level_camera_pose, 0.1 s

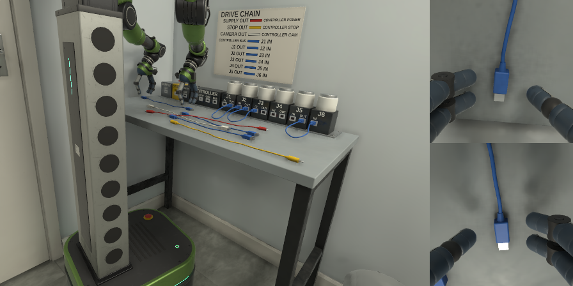R -113 201 1190, 4 100 -3, 62 0 79, 46, tips 0 -32 145, 12 31 147, -12 31 146. L -368 199 1390, -4 100 4, -62 0 -79, 47, tips 0 33 146, 12 -31 147, -12 -31 147. Base. Camera 1062, 3 32 95, 100 -8 0
R472550548504600497562500579046t500500500i500500500m500500500 L408550597496600504438500421047t500500500i500500500m500500500 B500500500

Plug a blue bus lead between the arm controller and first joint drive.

R472551547504600497562500579040t500505500i500495500m500495500 L408551598496600504438500421041t500495500i500505500m500505500
